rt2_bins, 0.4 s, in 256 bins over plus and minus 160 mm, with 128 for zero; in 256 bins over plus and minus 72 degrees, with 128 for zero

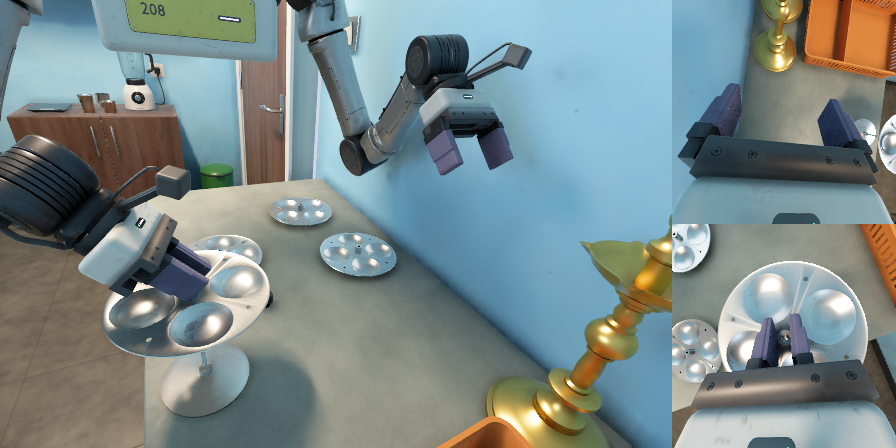R 447 -77 186, 18 68 -71, 97 -25 0, 17. L 490 317 326, 72 0 -70, 0 -100 0, 94. Camera 793 -79 448, -76 44 -48, 45 89 9

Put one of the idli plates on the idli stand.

0 128 128 121 128 128 128 255 128 128 128 128 128 128 0
